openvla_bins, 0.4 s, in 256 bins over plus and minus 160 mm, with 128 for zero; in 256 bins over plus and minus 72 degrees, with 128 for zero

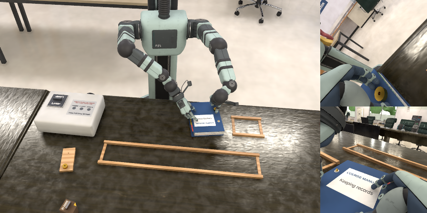R 183 45 1549, 65 52 56, 6 70 -71, 36, tips 16 6 105, 15 73 106, 5 37 62, -8 34 54. L 298 10 1578, 0 71 70, 0 70 -71, 36, tips 13 -15 104, 20 -63 105, 5 -63 106, -8 -34 55. Base. Camera 1170, 0 -71 -71

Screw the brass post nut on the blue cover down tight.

128 128 128 128 128 128 122 128 128 128 128 128 128 128 128 128 128 128 128 128 128 129 128 81 81 113 128 128 128 128 128 128 128 128 128 128 128 128 128 128 128
